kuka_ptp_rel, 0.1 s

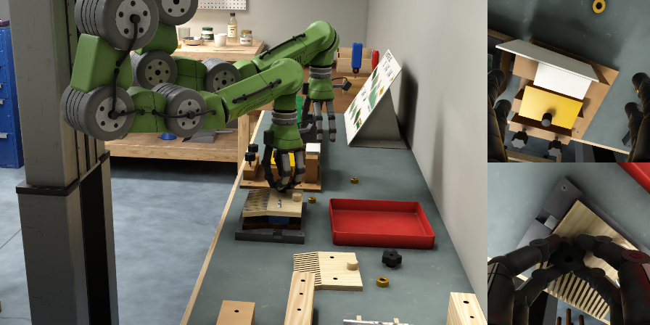R joints -48 -17 85 33 135 127 -126, 366 122 89, 0 0 -100, 63 -78 0, 12, tips 19 -14 146, 18 14 146, -18 12 146, -18 -14 146. L joints 30 -16 82 47 61 -149 140, 443 407 144, 0 0 -100, 32 -95 0, 126, tips 18 74 147, 18 -74 147, -18 -74 147, -18 74 147. Torso joints 779. Base. Camera 444 -1295 620, -11 94 -32, 99 12 1

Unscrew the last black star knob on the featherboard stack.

R: PTP_REL {A1 -0.05, A2 -0.22, A3 0.65, A4 -0.81, A5 0.35, A6 -0.59, A7 -5.84}
R: GRIP(0.0)
R: SET_thumb({thumb_x -0.1, thumb_y 1.0, thumb_z -0.6})
R: SET_index({index_x 0.0, index_y -1.5, index_z -0.6})
R: SET_middle({middle_x 0.0, middle_y -1.5, middle_z -1.0})
R: SET_ring({ring_x 0.0, ring_y 1.6, ring_z -1.0})
L: PTP_REL {A1 0.01, A2 0.00, A3 -0.12, A4 0.09, A5 -0.05, A6 0.07, A7 -0.06}
